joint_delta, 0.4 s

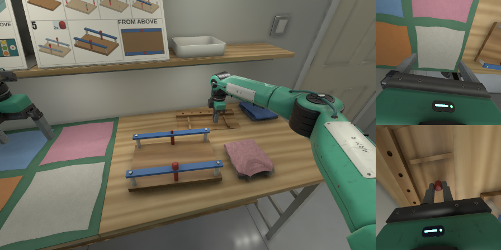R joints 91 22 -99 50 -85 81 -62, 798 -231 40, 5 0 -100, -100 0 -5, 21. L joints 108 68 -90 105 101 -104 39, 529 403 220, 0 0 -100, 1 -100 0, 110. Torso joints 542. Base. Head -7 38. Camera 142 -9 526, 78 -9 -62, -12 -99 0

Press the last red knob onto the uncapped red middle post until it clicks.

R557560479729439431680479 L500499500499500500500500 B500500500
